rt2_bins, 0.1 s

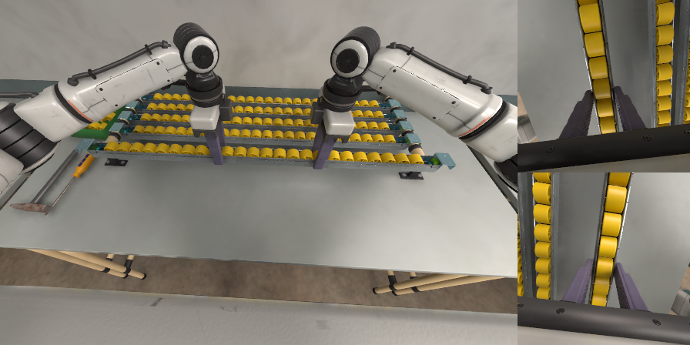R 495 -135 110, -2 0 -100, -100 0 2, 40. L 497 125 110, -1 0 -100, 100 -1 -1, 40. Base. Head 3 54. Camera 143 4 523, 58 3 -81, 5 -100 0

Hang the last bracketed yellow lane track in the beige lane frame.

0 143 128 126 128 128 128 197 143 128 127 128 128 128 255 128 128 128 128 128
